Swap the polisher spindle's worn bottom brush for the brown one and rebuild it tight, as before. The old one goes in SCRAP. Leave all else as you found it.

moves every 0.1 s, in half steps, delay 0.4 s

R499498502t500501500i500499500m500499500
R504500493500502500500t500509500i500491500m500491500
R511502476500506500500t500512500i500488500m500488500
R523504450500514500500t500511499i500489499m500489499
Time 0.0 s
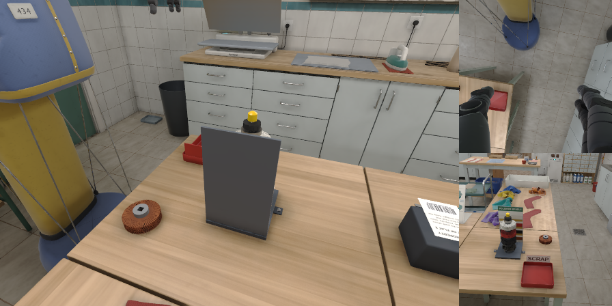C533 R436508514500600501520499598152t500408677i515590678m485590678e406389412

R535506427500518500500t500508499i500490499m500490499
R542506410500522500500t500506500i500489500m500489500e496510434
R546508403498524499500t500506500i500488500m500488500e492510433
R546508405498524499500t500506500i500488500m500488500e494514434
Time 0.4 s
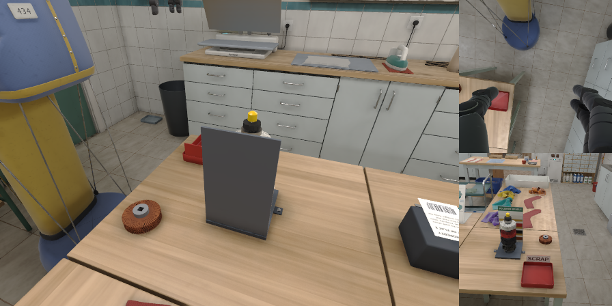C533 R440509509500600501525499597135t500420677i515578678m485578678e407390406

R545508407498524499500t500507500i500488500m500488500e495516436
R548508406498524499500t500508500i500488500m500488500e493516438
R547508407498524499500t500509500i500488500m500488500e492516441
R546508405498524499500t500509500i500488500m500488500e491518443
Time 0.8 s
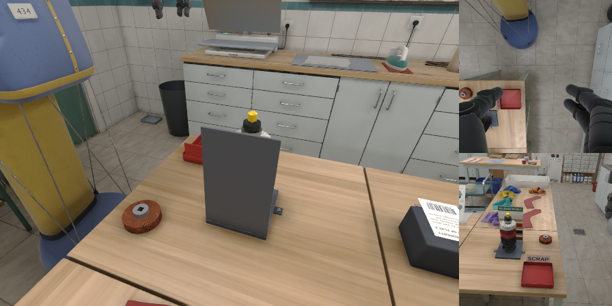C533 R450511488500600501541499591113t500428677i515564678m485564678e406393391

R546508405498524499500t500509500i500488500m500488500e493518446
R548508406498524499500t500509500i500488500m500488500e492520448
R548508406499524498500t500510500i500488500m500488500e493520452
R546508403497526497500t500511500i500488500m500488500e492520454
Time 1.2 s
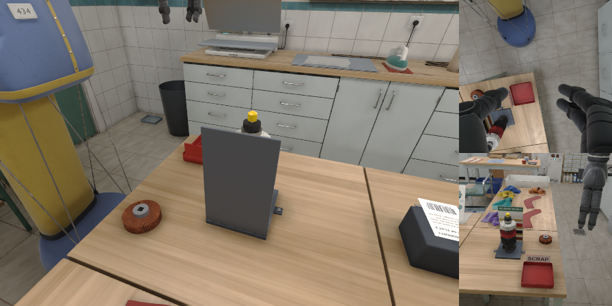C533 R462513467500600501558499582088t500439677i515549678m485549678e404396377

R546506405498526499500t500512500i500488500m500488500e495520459
R548508406498524499500t500512500i500495500m500495500e496520463
R548508406498524499500t500512500i500495500m500495500e497522466
R548508406498524499500t500512500e499522468
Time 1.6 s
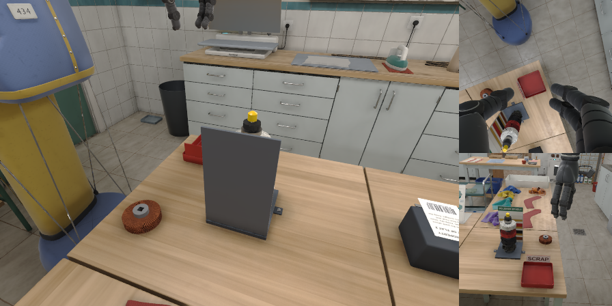C533 R473516445500600501572499569061t500451677i515534678m485534678e402400365

R548508406499524498500t500501500i500498500m500498500e500522471
R546508405497524497500t500511496i500490497m500490497
R546508405496524499500t500505500i500499500m500499500
R548506406498524499500
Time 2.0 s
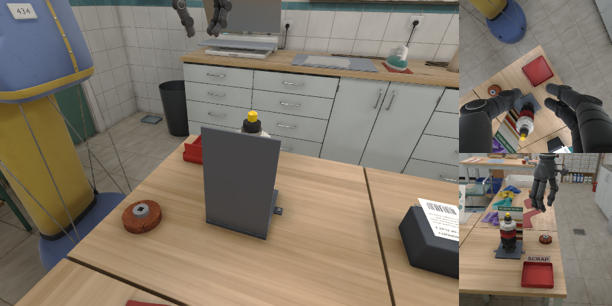C533 R484518424499600501584500555038t500466677i515527678m485527678e401405357

R547506407498524499500t500502500i500500501m500500501e509524484
R546508405498524499500t500501500i500502500m500502500e511522491
R548506406497524497500e515524492
R547506409497524497500t500499501i500502500m500502500e519528493
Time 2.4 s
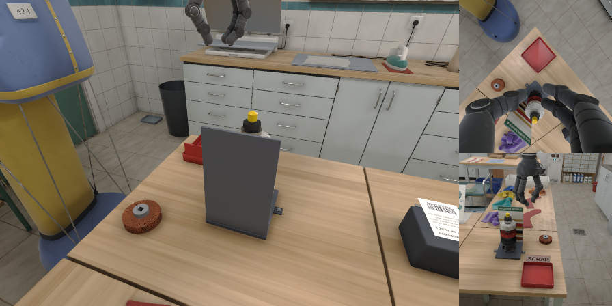C533 R496520403499600501592500539029t500472676i515524678m485524678e401410351

R543506415498522499500e521528498
R535506429498518499500
R524500453499512498500
R513498477499508498500
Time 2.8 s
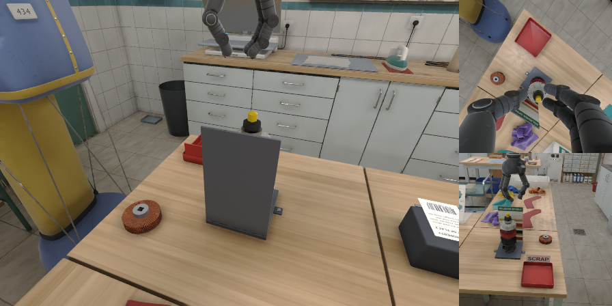C533 R507522382500600501598500521029t500473676i515525678m485525678e403414349

R502496492
R499496502498500499500
hold
hold
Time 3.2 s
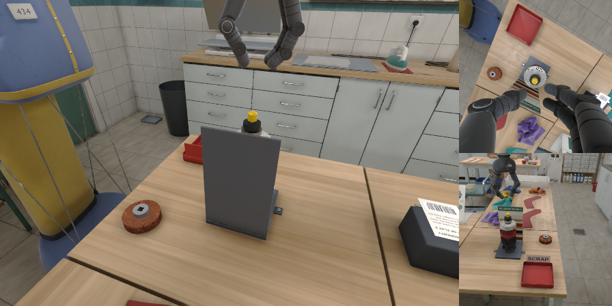C533 R513524370500600501599500510030t500473677i515525678m485525678e406418348

hold
hold
R496494505
hold
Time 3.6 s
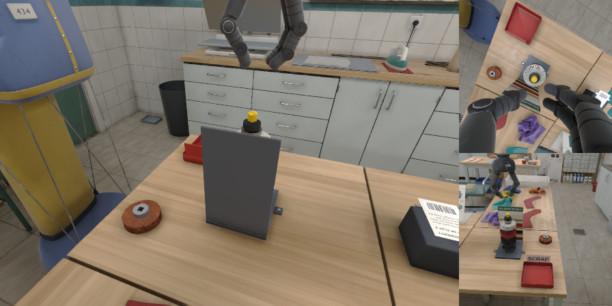C533 R514524369500600500599500510030t500473677i515525678m485525678e406418348

hold
hold
R496512505
R492528506499500498500
R488548505500500494500
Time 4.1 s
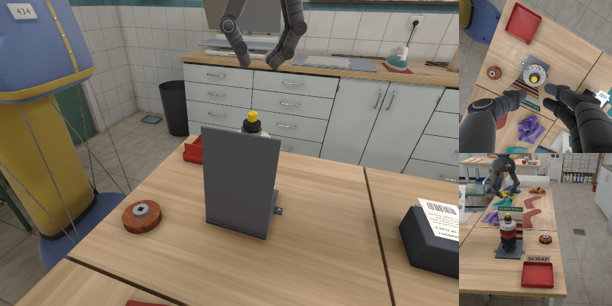C533 R513523370500600500599500510030t500473677i515525678m485525678e406418348

R486562504500500492500
R488566505502500492500e499552454
R490558505502500494500e503556459
R495548505
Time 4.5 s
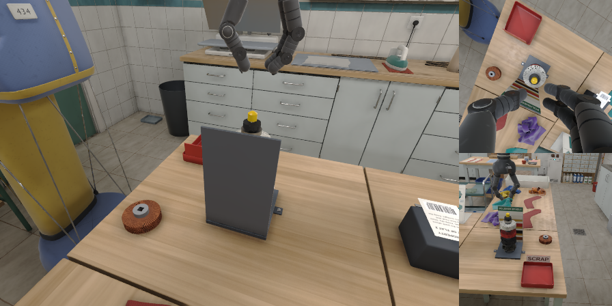C533 R513528370501600500599499510030t500473677i515525678m485525678e405421344

R495542505
R497534503
R497526503t500504500i500497501m500497501
R497514503t500505500i500496501m500496501
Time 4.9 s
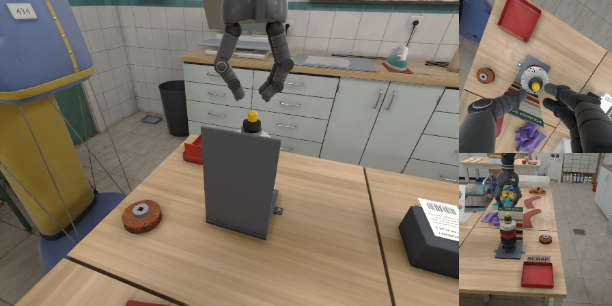C533 R511542370506600501599494510030t500473677i515525678m485525678e405430336

R498506501t500505500i500495500m500495500
Rt500505500i500494500m500494500
R499500504t500505500i500494500m500494500
Rt500505500i500494500m500494500
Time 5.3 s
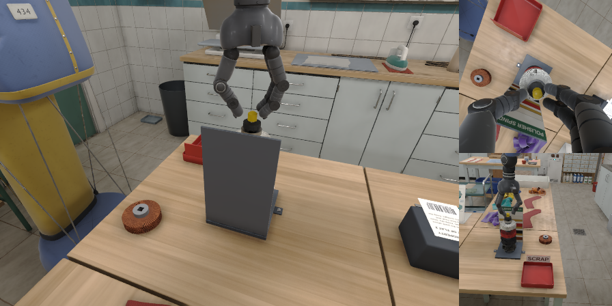C533 R511549371506600501599494510027t500475677i515524678m485524678e406434335

Rt500505500i500494500m500499500
Rt500505500i500494500m500500499
Rt500501500i500494500
Rt500507497i500494497m500491497
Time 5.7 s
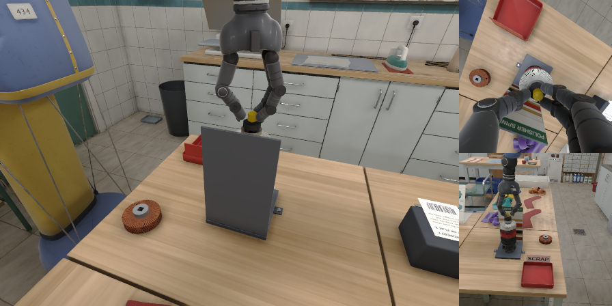C533 R511550370506600501599494510014t500481677i515517679m485518679e406435335

R498496501t500513494i500490495m500486496
R498494499t500516493i500488494m500484495
R498490499t500517492i500487494m500484494
R498486501t500519490i500486493m500483493
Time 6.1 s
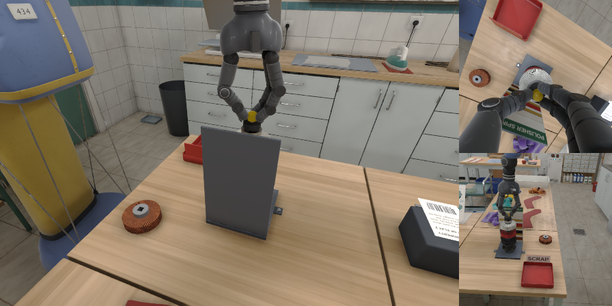C533 R511550370506600501599494510007t500485677i515512679m485517678e406435335

R498484501t500521489i500484492m500481492
R498480501i500485493
R498476501t500521489
R498480501t500519491i500488495m500482493
Rt500514494i500491497m500485495
hold
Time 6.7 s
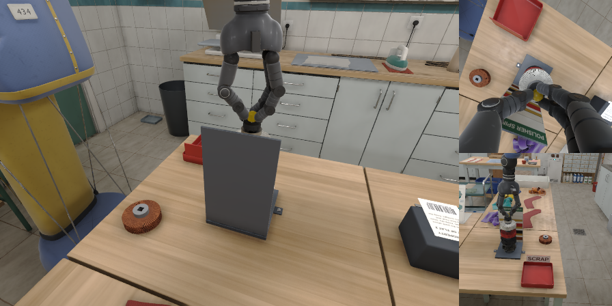C533 R511550370506600501599494511005t500486676i515510677m485516678e406434334

Rm500485494
hold
R497492503t500513494i500492497m500487495
R497476503t500511496i500494498m500489496
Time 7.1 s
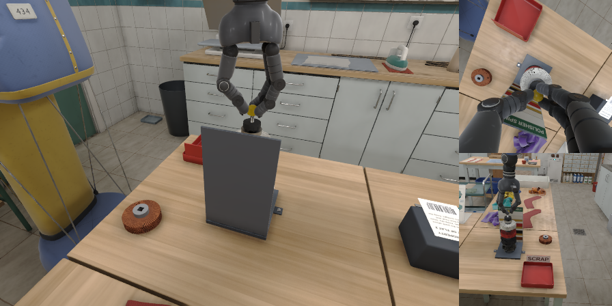C533 R511547370506600501599494510005t500486676i515511677m485516679e405433335

R499462504t500509496i500495498m500490496e501484511
R509460511498502499500t500508497i500496498m500491497
R521468521498506499500t500507497i500497499m500492497
R540496534500514500500i500498499
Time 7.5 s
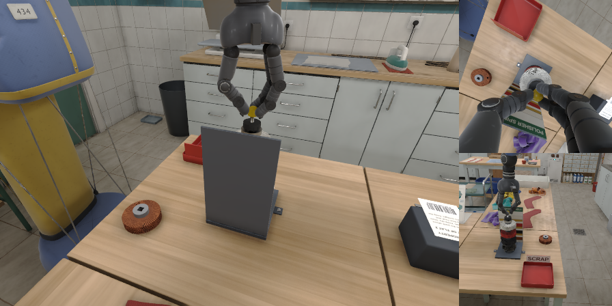C533 R511547370506600501599494510005t500486676i515511678m485516679e405433335

R556524545500520500500
R560550546500524500500e568544553
R557564548500524500500
R552572544499524498500i500497499
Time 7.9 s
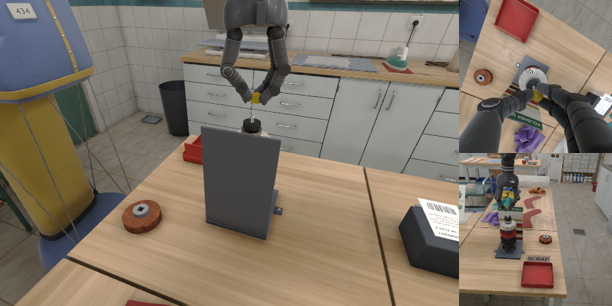C533 R514540373506600500600494507006t500485676i515511678m485516679e409431341

R548578543499526498500t500508497i500496499m500491497
R545580540499526498500e556570545
R547580540499524498500e554570551
R549580541499524498500
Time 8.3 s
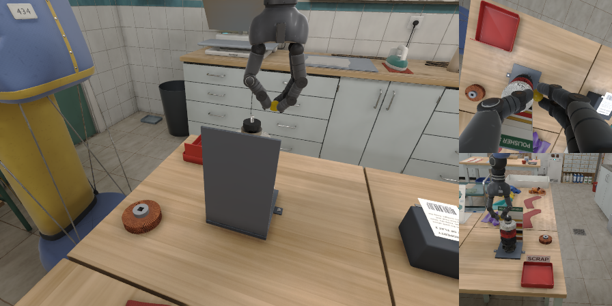C533 R527552383505600500599495489006t500485676i515511678m485516679e422441352

R547580540499524498500e551596548
R547580540501524498500e548602551
R547582538501526498500e546594565
R547580538499526498500i500497499m500492497
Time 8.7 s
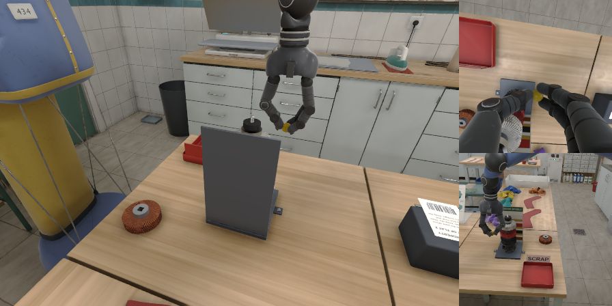C533 R538570391505600498595495470006t500485676i515511678m485516679e434456363

R543576537499524498500
R532570528499516498500
R518566518499510498500
R506558508e512568531
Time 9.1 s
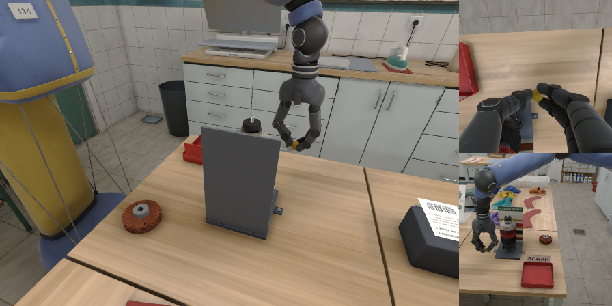C533 R549589400504600498588495453006t500485676i515511678m485516679e444475377

R499548504t500506497i500498499m500493497e507558519
R496534501t500505498i500499499
R498518501t500504498m500495498
Rt500502500i500499500m500498500
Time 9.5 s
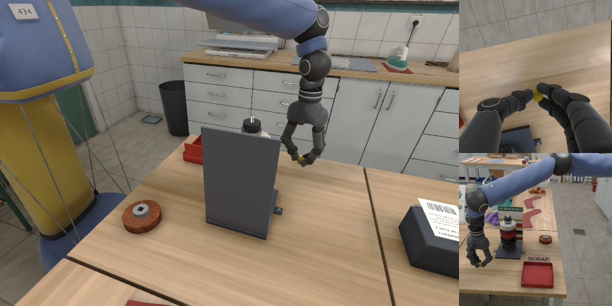C533 R555605405504600497582495443006t500485676i515511678m485516679e448489387

R497496503t500499500i500501500m500501500
Rt500498500i500502500m500502500
Rt500496500i500503500m500503500
Rt500495500i500505500m500504500
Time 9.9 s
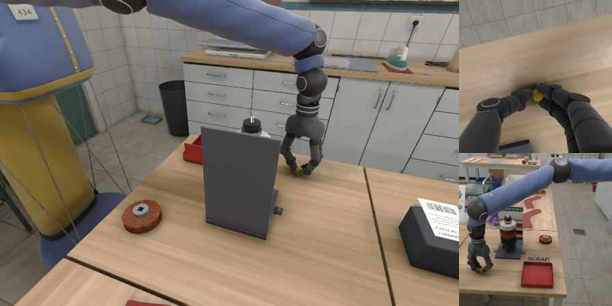C533 R555611405504600497582495443007t500485676i515511678m485517678e448493388

Rt500488500i500514500m500509499
Rt500488500i500512500m500506499
Rt500489500i500508500
Rt500493500m500501500
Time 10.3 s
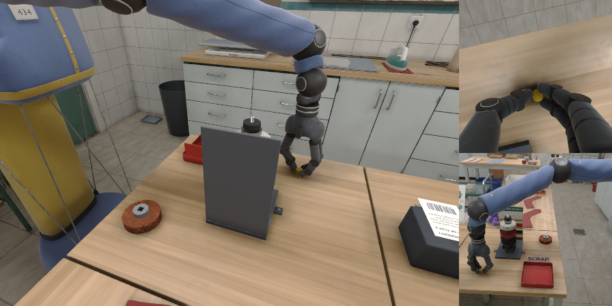C533 R555611405504600497582494443012t500482676i515514678m485520679e448493387

R496498501m500499500
Rt500498501
Rt500500501
Rt500501501
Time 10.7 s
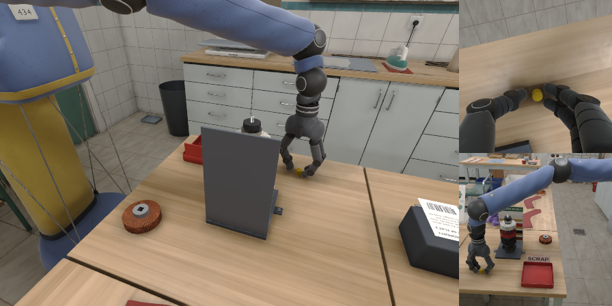C533 R555611405504600497582494443034t500470676i515526678m485526678e448493387

Rt500502501
hold
R498488501t500503500
R498470501t500503500
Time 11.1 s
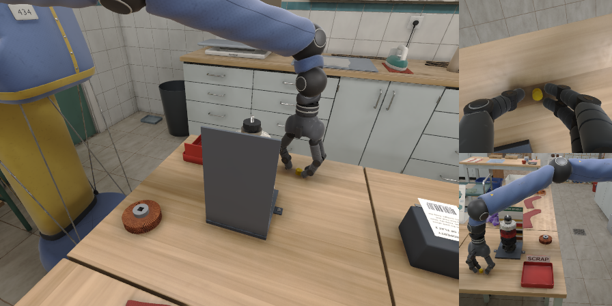C533 R555611405504600497582495443034t500469677i515526678m485525678e448493387

R490442497t500503499
R479418488
R464406473500502500500t500495500i500506500m500507500
R450412465501502502500t500494500e473442436
R443418459e469444435
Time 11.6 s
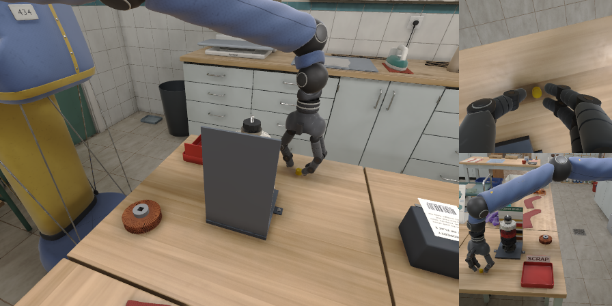C533 R554605404505600497582494443031t500472677i515526678m485525678e447489384

R439418458501502504500e461444433
R439420458503504505500
R442418456e460450443
R440418456501502504500e459434455
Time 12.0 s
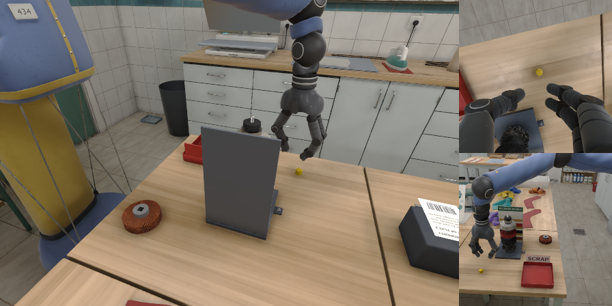C533 R545586397505600497582494442042t500467677i515531678m485531678e440474367

R439416458501502504500e456434458
R439416458503502505500e453440460
R440416456e453430468
R442418456501502504500e454434472
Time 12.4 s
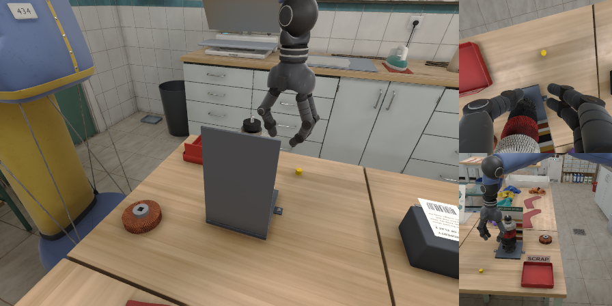C533 R533569387503600498581496441043t500467676i515532678m485532678e430460352

R443420461501504504500e454450470
R451440467
R464466473501502502500e474480482
R476500483e488482497
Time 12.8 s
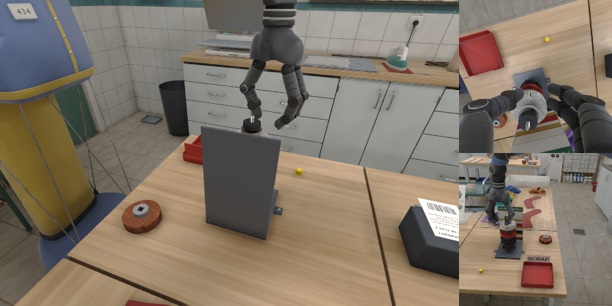C533 R520552377502600499580498440043t500467676i515532678m485532678e417445342

R487532494e503500503
R496548501e513522499
R498548501
R498532501
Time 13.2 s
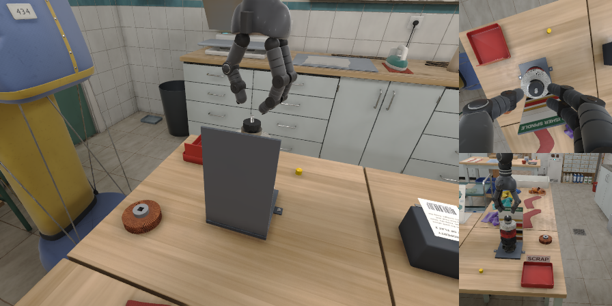C533 R512545371501600500579500439043t500467676i515532678m485532678e410438337

hold
hold
R497496503
Rt500508500i500492500m500492500
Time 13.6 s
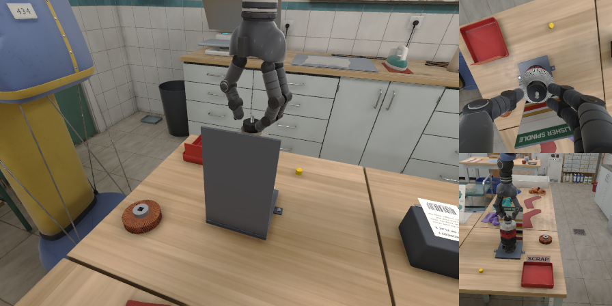C533 R512555370500600500579500439043t500467676i515532678m485532678e411442336

Rt500512500i500489500m500488500
Rt500501500i500500501m500499500
Rt500507497i500494498m500494498
Rt500521491i500483494m500484494
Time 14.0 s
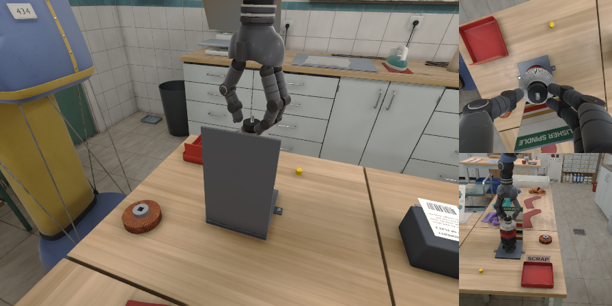C533 R511555370500600500579500439040t500468676i515530678m485531678e411442336

Rt500533484i500473489m500474489
Rt500531484i500473489m500475490
Rt500529487i500475491m500477492
Rt500525489i500478492m500480493
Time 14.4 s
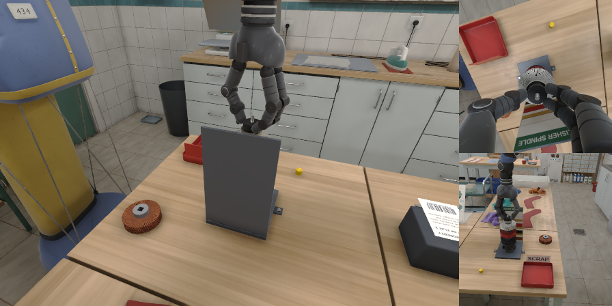C533 R511555370500600500579500439026t500476675i515525678m485524677e411442336

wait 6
R499494504
hold
hold
R499494502500474500500
R499494502500448500500e506488514
R501494502500426500500t500529486i500475490m500477491
R501494502500408500500t500533484i500472489m500474490
R501494502502400501500t500536481i500469487m500471488e506476523
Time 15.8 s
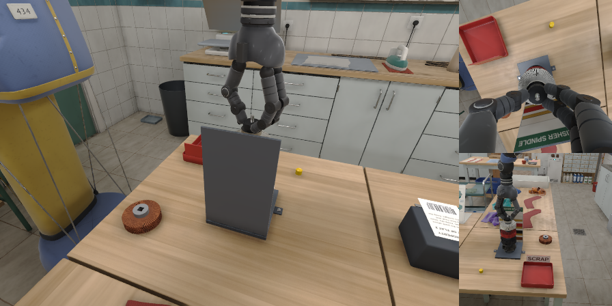C533 R511555370500600500580500440024t500477675i515525677m485523677e411442336

R501494502501398502500i500470487
R501494502500398500500e507472527
R501492502500396500500
R499492502500396500500e506472529
